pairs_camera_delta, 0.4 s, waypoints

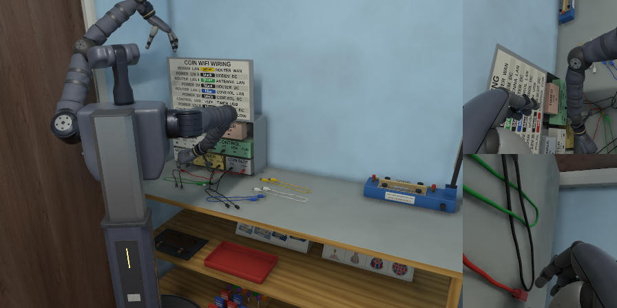R -264 69 2151, -25 45 86, -92 16 -35, 15, tips 15 26 124, 15 68 125, 7 43 74, -10 40 66, -22 39 60. L -308 -467 1713, -13 87 48, -98 -5 -18, 96, tips 15 12 123, 21 -106 124, 4 -106 125, -13 -107 122, -28 -104 102. Base. Camera 1599, -3 -94 -35

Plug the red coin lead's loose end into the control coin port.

R: position x=+0 y=+16 z=+7 rotation rx=+0.3 ry=-0.4 rz=-0.5 grip=-1 thumb thumb_x=+0 thumb_y=+0 thumb_z=+0 index index_x=+0 index_y=+0 index_z=+0 middle middle_x=+0 middle_y=+0 middle_z=+0 ring ring_x=+0 ring_y=+0 ring_z=+0 little little_x=+0 little_y=+0 little_z=+0 | L: position x=+0 y=+0 z=+0 thumb thumb_x=+0 thumb_y=+0 thumb_z=+0 index index_x=+0 index_y=+0 index_z=+0 middle middle_x=+0 middle_y=+0 middle_z=+0 | base forward=+0 left=+0 turn_left=+0.0
